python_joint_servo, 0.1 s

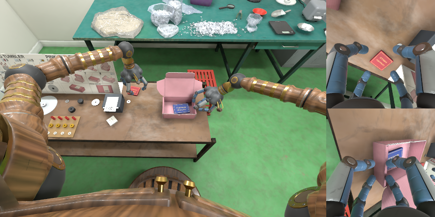R joints 51 76 -116 92 111 -48 -27, 639 -146 66, -8 57 -82, 62 67 40, 48, tips 0 -34 179, 34 -1 178, 0 34 179, -33 0 179. L joints 51 74 -101 93 74 -81 38, 698 287 113, -1 -1 -100, -99 13 1, 92, tips 0 56 179, 55 0 179, 0 -56 179, -55 0 179. Torso joints 267. Base. Camera 104 10 857, 51 7 -85, 14 -99 0
right.servo_j([0.892, 1.332, -2.022, 1.605, 1.935, -0.834, -0.465])
right.gripper.move(0.048)
right.move_thumb(0.000, -0.034, 0.179)
right.move_index(0.034, -0.001, 0.178)
right.move_middle(0.000, 0.034, 0.179)
right.move_ring(-0.033, 0.000, 0.179)
left.servo_j([0.889, 1.298, -1.757, 1.626, 1.293, -1.406, 0.655])
left.gripper.move(0.092)
left.move_thumb(0.000, 0.056, 0.179)
left.move_index(0.055, 0.000, 0.179)
left.move_middle(0.000, -0.056, 0.179)
left.move_ring(-0.055, 0.000, 0.179)
torso.move(0.267)
base.move(0.000, 0.000, 0.000)

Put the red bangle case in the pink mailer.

right.servo_j([0.892, 1.336, -2.024, 1.610, 1.929, -0.830, -0.459])
right.move_index(0.033, -0.002, 0.179)
right.move_ring(-0.034, 0.000, 0.179)
left.servo_j([0.860, 1.287, -1.761, 1.492, 1.295, -1.366, 0.581])
left.move_index(0.056, 0.000, 0.179)
